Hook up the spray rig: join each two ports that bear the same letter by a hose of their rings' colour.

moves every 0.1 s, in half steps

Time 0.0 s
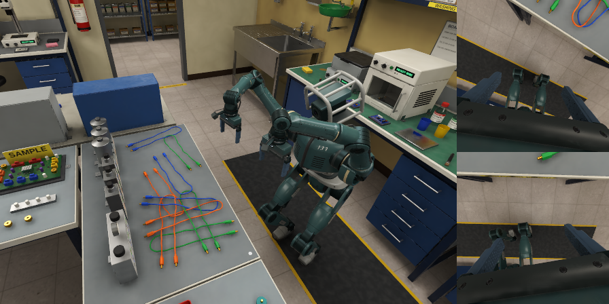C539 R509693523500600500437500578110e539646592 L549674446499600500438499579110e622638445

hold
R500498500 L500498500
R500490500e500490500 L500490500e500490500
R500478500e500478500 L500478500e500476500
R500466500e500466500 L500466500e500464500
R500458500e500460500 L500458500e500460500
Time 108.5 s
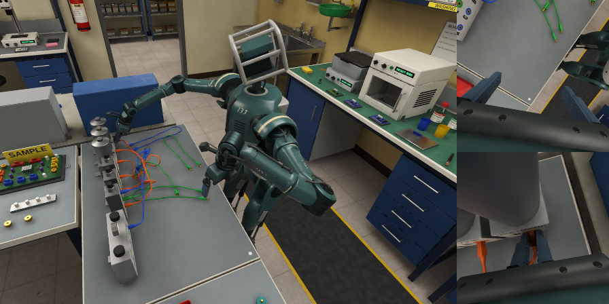C539 R348724549450584479460499592014e437658597 L496664409482596519571500570110e570646381

hold
hold
R490502495496498508500
R479502491494496513500
R472500487499498503500
R465498485506502487500
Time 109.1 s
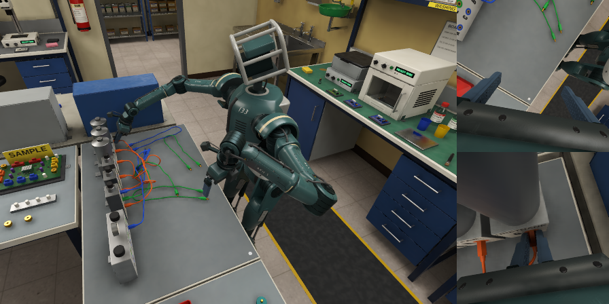C539 R348724549450584478459500591014e437659596 L497664409481596519571500570110e570646381

R465498485503504497500
R463502486494500517500
R476502492
R493502498496498512500
R497500499498498505500
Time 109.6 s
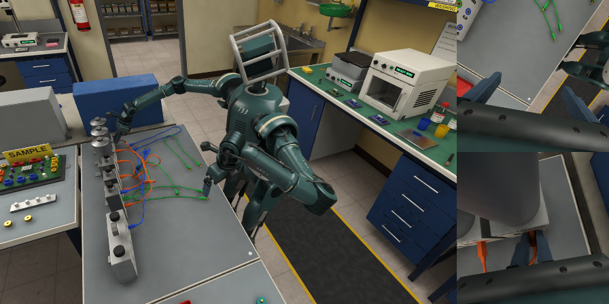C539 R348724549451584479460499592014e437659596 L496664409482596519571500570110e570646381

hold
hold
hold
R497500497499498503513
R499500498500500500500
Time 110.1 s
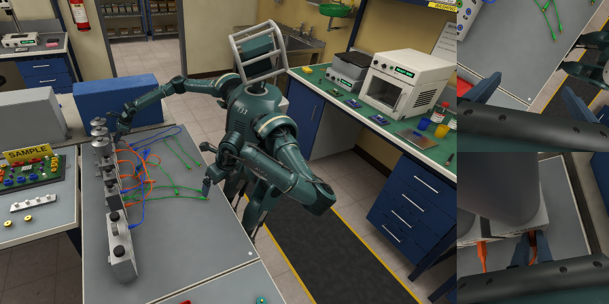C539 R348724548450584479460500592014e438659597 L496664409482596519571500570110e570646381

hold
R499500503
R504492505
R510478505
R521454505500496500500
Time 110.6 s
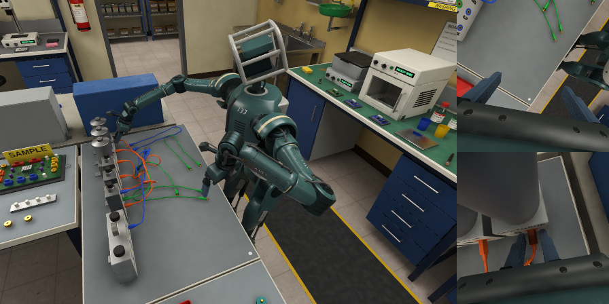C539 R349722549450584479460500592027e438658598 L496664409482596519571500570110e570646381

R532436501500492500500e521466539
R543420489499486498500
R554416472499476498500
R564418455499466498500
R574430445499458498500
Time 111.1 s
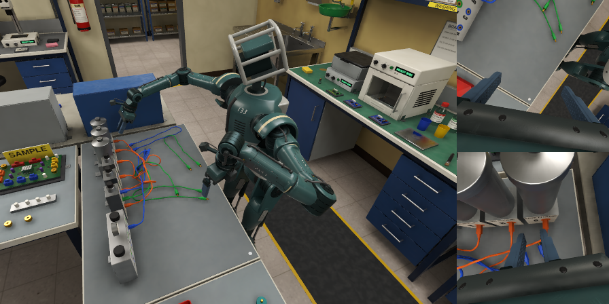C539 R361702544455584471445500583027e444650608 L496665409482596519571500570110e570646381

R582450434499450498500
R592474426499444498500
R599496423499442498500e505496507
R602510424501440497500
R602518424501440497500
